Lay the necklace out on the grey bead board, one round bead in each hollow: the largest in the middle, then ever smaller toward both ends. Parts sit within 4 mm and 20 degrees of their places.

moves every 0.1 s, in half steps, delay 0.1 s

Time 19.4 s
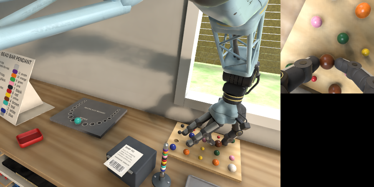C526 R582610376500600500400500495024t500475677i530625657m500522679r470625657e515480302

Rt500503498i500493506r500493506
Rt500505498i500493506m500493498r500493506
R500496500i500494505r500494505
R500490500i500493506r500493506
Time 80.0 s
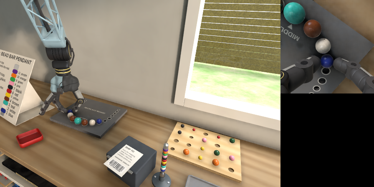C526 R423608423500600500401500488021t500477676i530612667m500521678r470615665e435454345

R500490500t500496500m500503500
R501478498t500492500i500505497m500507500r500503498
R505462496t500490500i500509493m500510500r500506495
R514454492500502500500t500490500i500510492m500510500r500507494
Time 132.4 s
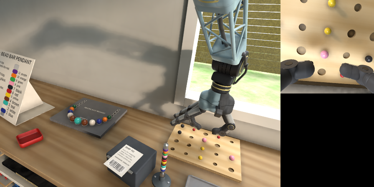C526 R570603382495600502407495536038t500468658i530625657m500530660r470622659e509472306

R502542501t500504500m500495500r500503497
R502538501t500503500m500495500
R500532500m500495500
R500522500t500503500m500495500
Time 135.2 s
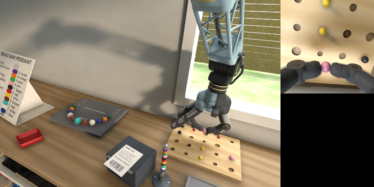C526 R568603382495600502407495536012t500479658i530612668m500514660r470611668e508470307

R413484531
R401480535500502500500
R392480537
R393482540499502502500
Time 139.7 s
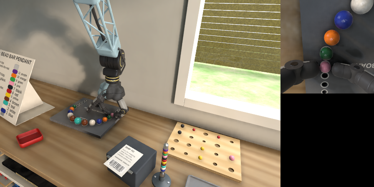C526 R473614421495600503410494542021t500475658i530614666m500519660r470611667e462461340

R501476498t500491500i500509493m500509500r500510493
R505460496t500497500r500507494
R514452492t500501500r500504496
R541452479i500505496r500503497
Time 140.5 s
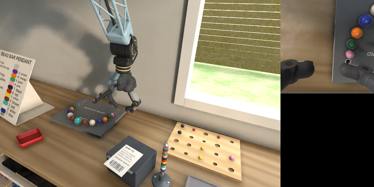C526 R486600414496600503410495543038t500468658i530624657m500529660r470624657e467450331

R604482447
R602484446500502500500
R604488447
R604492447498502499500
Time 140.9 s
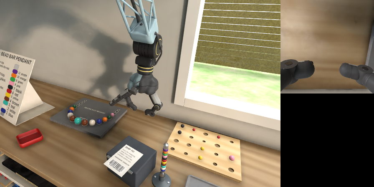C526 R510596401495600503410495544038t500468658i530625657m500529660r470624657e478448322

R604494447
R602498446500502500500
R603500444500504500500
R605502445
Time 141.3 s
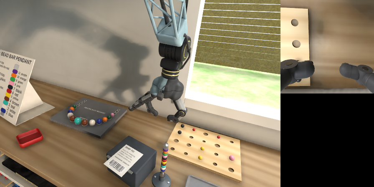C526 R529595391495600502411495545038t500468658i530625657m500529660r470624657e489449314

R602504446
R602506446
R603510444501502498500
R604512447
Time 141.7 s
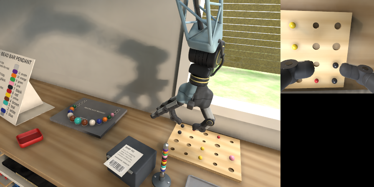C526 R553596378495600502411495546038t500468658i530625657m500529660r470624657e499454306

R601514447500502500500
R600514449500502500500
R595516449
R581516456499502497500
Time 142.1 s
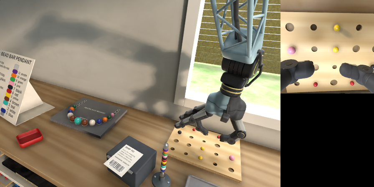C526 R574599367495600502412494547038t500468658i530625657m500529660r470624657e509462298

R566512466
R545510476501502498500
R531506484
R515504491
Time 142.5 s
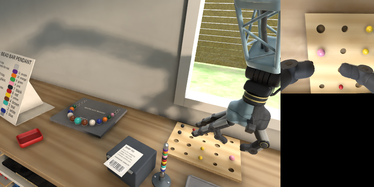C526 R586602360495600503413495548038t500468658i530625657m500529660r470624657e515469294

hold
hold
hold
R498512499t500502500m500498500
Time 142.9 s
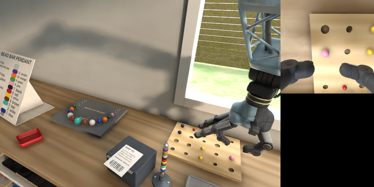C526 R588602359496600503413495548038t500468658i530625657m500529660r470624657e516470293

R497528501t500505500m500495500
R497540501m500495500
R500544500t500504500m500495500
R498542499t500503500m500495500
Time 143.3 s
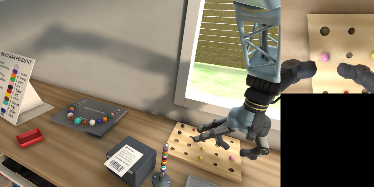C526 R587608359495600502413495548030t500472658i530625657m500525660r470624657e517473294

R498534499t500503500m500495500
R498522499t500503500m500495500
R500512500t500504500m500495500
R502504501t500504500m500495500
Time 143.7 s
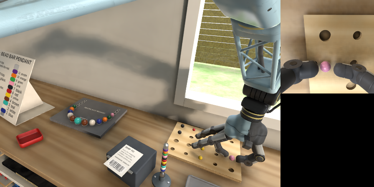C526 R587614359495600502413495548022t500475658i530625657m500519660r470624657e518478295

R500502500t500504500m500495500
Rt500504500m500495500
Rt500504500m500495500
Rt500501498i500498502m500498498r500499502
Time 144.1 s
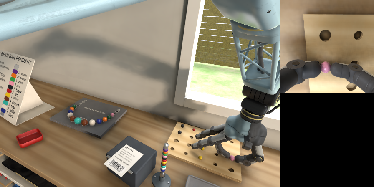C526 R587615359496600503413495548014t500478659i530625657m500515661r470624657e518478295

Ri500495504m500497498r500496504
Ri500494505r500494505
R500498500t500502499i500495504m500496498r500493506
R500494500i500493505r500493505
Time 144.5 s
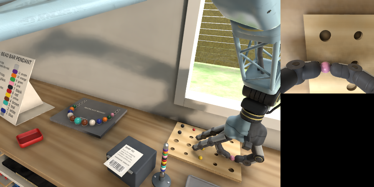C526 R587615359496600503413495548013t500478658i530620661m500514660r470620661e518478295

R500488500i500493505r500493505
R500480500e492486505
R500472500i500496503r500496503
R498466499
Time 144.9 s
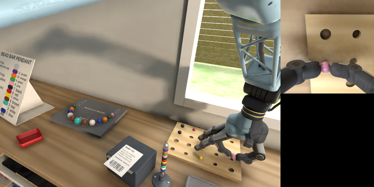C526 R587612359496600503413495548013t500478658i530613666m500514660r470613666e518477295

R498464499
R500466500
R499472502
R500484500
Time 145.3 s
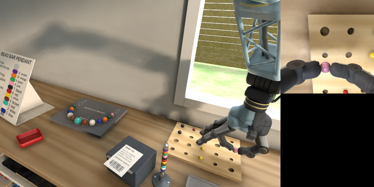C526 R587605359496600503413495548013t500478658i530611668m500514660r470611668e516472295

hold
hold
hold
R490498505
R475494513
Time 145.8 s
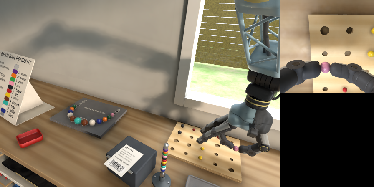C526 R587603359496600503413495548013t500478658i530611668m500514660r470611668e516471294

R457490523
R440490529498498499500
R423488537
R411484546
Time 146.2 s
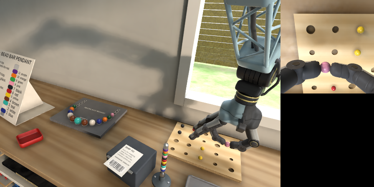C526 R579602363496600502412495548013t500478658i530611668m500514660r470611668e512466297

R401482549499498502500
R401482549499496502500
R401484549498496499500
R400486551
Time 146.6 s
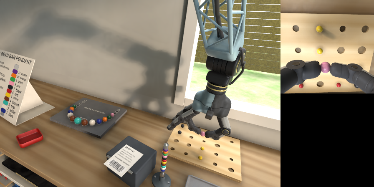C526 R560599373496600502412496547013t500478658i530611668m500514660r470611668e503457303

R398486550500498500500
R401488549499498502500
R400490548499496502500
R398492550
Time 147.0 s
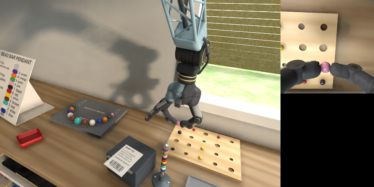C526 R539596384497600501411497545013t500478658i530611668m500514660r470611668e493450310

R400492551500498500500
R401492549500498500500
R400494551498496499500e441486539
R398496550e440490540
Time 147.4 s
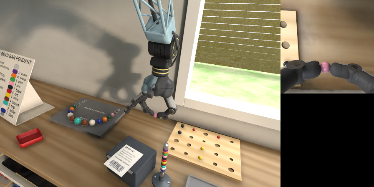C526 R519594395497600501410497544013t500478658i530611668m500514660r470611668e483446317

R398498550e442494537
R401500549500498500500
R401500549500496500500
R400500551
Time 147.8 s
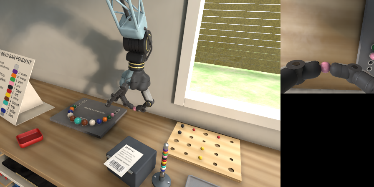C526 R498594405498600500409498542013t500478658i530611668m500514660r470611668e470445325

R401502549500498500500
R401504549500498500500
R400508548500496500500
R398508550
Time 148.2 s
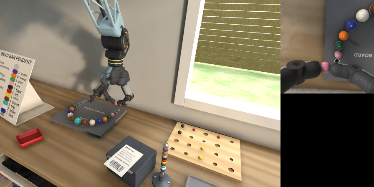C526 R480594415498600500409498541013t500478658i530611668m500514660r470611668e459446332

R401510549501498498500
R401512549501498498500
R401512549
R401512549500498500500
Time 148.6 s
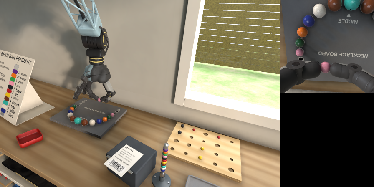C526 R456596427499600500408499539013t500478658i530611668m500514660r470611668e448450340

R405514547500496500500
R409514545
R422512539500498500500
R437510529
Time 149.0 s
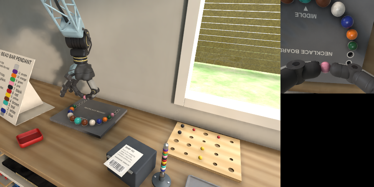C526 R436599437499600500407499537013t500478658i530611668m500514660r470611668e437457346

R457508520
R472504515
R486502508
hold
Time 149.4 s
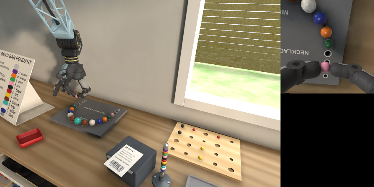C526 R426601442499600499407500537013t500478658i530611668m500514660r470611668e431461350

R501500498
hold
hold
hold
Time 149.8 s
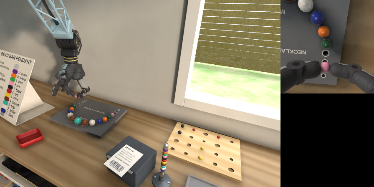C526 R425601442499600500407499537013t500478658i530611668m500514660r470611668e431461350

R500512500
R500524500
R500536500
R499538502e490524513
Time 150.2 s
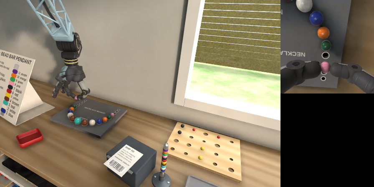C526 R425604442499600500407499537013t500478658i530611668m500514660r470611668e431463351

R500536500501500498500e488522511
R500532500
R503524499
R502514501
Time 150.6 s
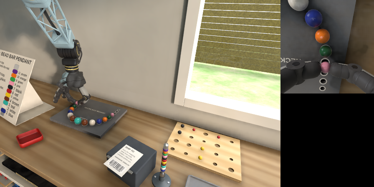C526 R425612442500600500407500537013t500478658i530611668m500514660r470611668e429468353

R500506500
hold
hold
hold
R500502500t500501500m500498499
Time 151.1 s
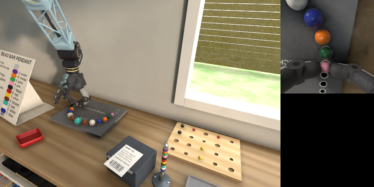C526 R426613442500600500407500537013t500478658i530611668m500514660r470611668e429469353

Rt500501500m500499500
Rt500499500m500501500
hold
Rt500498500m500501500
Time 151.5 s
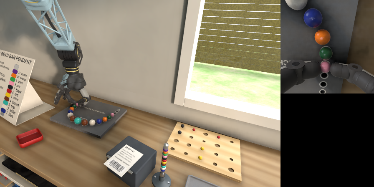C526 R425613442500600500407500537014t500478658i530611668m500515660r470611668e429469353

Rm500502500
Rt500495500i500501499m500505500r500501499
Rt500492500i500507495m500510500r500507495
R501490498t500491501i500510492m500511500r500510492
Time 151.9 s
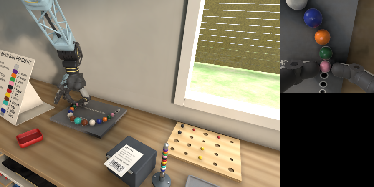C526 R425614442500600500407500537021t500475658i530611667m500518660r470611667e429469353

R501478498t500495500i500510492r500511492
R504462498t500499500i500507494r500508494
R510456495i500505496
R534452486500498500500r500501498
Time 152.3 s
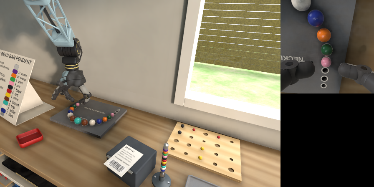C526 R426610442500600500407500537036t500469658i530621659m500527660r470623659e429466352

R561456474r500501499
R583462464
R594474459497498501500
R599482458
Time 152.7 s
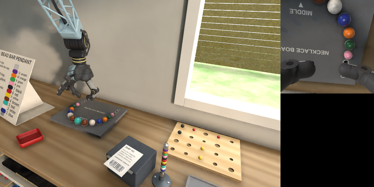C526 R437600437500600500407500536035t500469658i530624657m500528660r470625657e436458347

R602484457500498500500
R603486455500498500500
R603488455
R602492457498498499500
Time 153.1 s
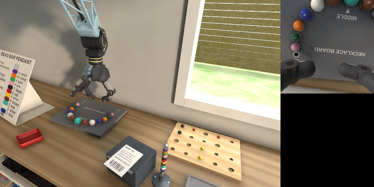C526 R458597428500600500406500534035t500470658i530624657m500528660r470625657e448452340

R601494459500498500500
R601494459500498500500
R602496457
R602500457500498500500e549498474
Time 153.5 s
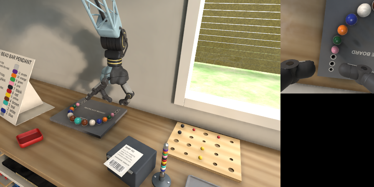C526 R481595418500600500405500532035t500470658i530624657m500528660r470625657e461450334

R603502458
R602502460
R602506460500498500500
R602508460
